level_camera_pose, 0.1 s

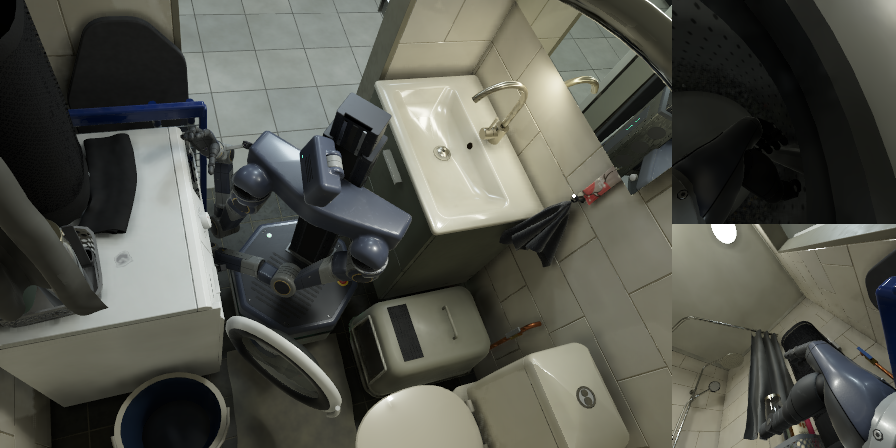R -122 1234 871, -5 -41 -91, -40 -83 39, 96, tips 15 -12 123, 21 106 124, 4 106 125, -13 107 122, -28 104 102. L -223 1534 634, -46 -88 -13, 38 -32 87, 55, tips 15 -12 124, 21 -81 126, 4 -82 125, -12 -82 122, -28 -84 110. Camera 2171, 19 86 48, 98 -21 0
R470808468495459409460417539096t500500500i500500500m500500500r500500500l500500500 L444883409454412487538468587055t500500500i500500500m500500500r500500500l500500500

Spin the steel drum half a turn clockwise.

L442881416450413501537480591054m500501500
